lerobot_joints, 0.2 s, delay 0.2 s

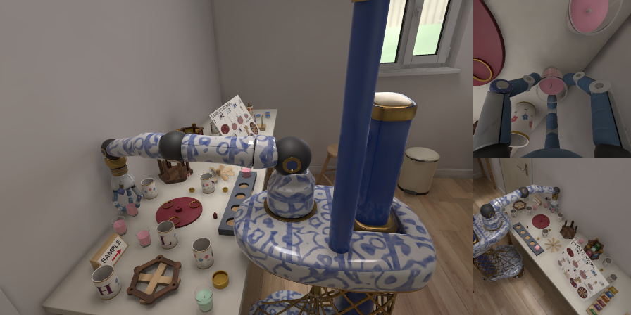R joints -4 82 -51 35 53 77 -23, 700 -96 872, -1 2 -100, 100 0 -1, 41, tips 0 -30 147, 25 15 146, -23 13 146. Torso joints 594. Base. Camera 61 652 1491, 20 -87 -46, -98 -19 -8
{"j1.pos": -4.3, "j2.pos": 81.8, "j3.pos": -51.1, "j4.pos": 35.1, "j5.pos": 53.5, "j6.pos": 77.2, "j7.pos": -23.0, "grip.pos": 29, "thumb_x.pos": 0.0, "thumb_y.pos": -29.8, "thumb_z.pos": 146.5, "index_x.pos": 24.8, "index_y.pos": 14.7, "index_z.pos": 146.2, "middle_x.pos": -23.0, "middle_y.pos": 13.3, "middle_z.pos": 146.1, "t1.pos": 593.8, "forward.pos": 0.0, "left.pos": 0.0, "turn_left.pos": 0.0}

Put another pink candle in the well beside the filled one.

{"j1.pos": -6.6, "j2.pos": 76.3, "j3.pos": -52.7, "j4.pos": 41.3, "j5.pos": 53.1, "j6.pos": 78.9, "j7.pos": -25.8, "grip.pos": 18, "thumb_x.pos": 0.0, "thumb_y.pos": -21.0, "thumb_z.pos": 143.7, "index_x.pos": 14.4, "index_y.pos": 8.4, "index_z.pos": 142.4, "middle_x.pos": -13.0, "middle_y.pos": 8.1, "middle_z.pos": 142.4, "t1.pos": 594.9, "forward.pos": 0.1, "left.pos": 0.0, "turn_left.pos": 0.0}
